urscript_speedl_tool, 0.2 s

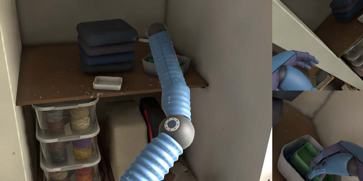R 128 655 1525, 3 98 18, 42 -18 89, 0, tips 16 32 144, 24 47 143, 7 46 142, -10 45 137. L -483 451 1017, 0 100 0, 24 0 -97, 116, tips 15 27 139, 23 -111 142, 6 -111 142, -10 -112 137. Camera 718, 1 47 88, 100 -2 0

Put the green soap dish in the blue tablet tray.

speedl(in_tool([0.000, -0.003, 0.030, 0.00, 0.00, 0.00]), a=5) # right
rq_move(255) # right
set_thumb([0.000, 0.000, 0.000]) # right
set_index([0.000, 0.000, 0.000]) # right
set_middle([0.000, 0.000, 0.000]) # right
set_ring([0.000, 0.000, 0.000]) # right
speedl(in_tool([-0.001, -0.002, 0.000, 0.00, 0.00, 0.00]), a=5) # left
rq_move(0) # left
set_thumb([0.000, 0.000, 0.000]) # left
set_index([0.000, 0.000, 0.000]) # left
set_middle([0.000, 0.000, 0.000]) # left
set_ring([0.000, 0.000, 0.000]) # left
